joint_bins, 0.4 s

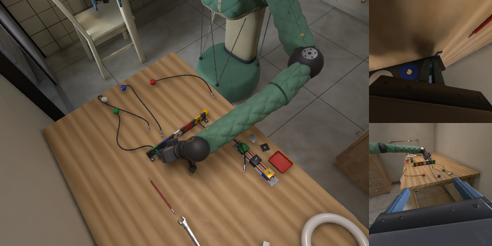R joints 33 68 -28 122 -53 36 -59, 680 -247 948, 35 92 -16, 93 -32 18, 110. L joints 81 58 -88 68 -47 55 72, 970 493 780, 39 -66 -64, 86 3 50, 8. Torso joints 476. Camera 1079 892 1642, -27 -43 -86, -74 66 -10

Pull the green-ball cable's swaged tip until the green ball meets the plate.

128 128 128 128 128 128 128 255 128 128 129 126 129 130 126 0 128
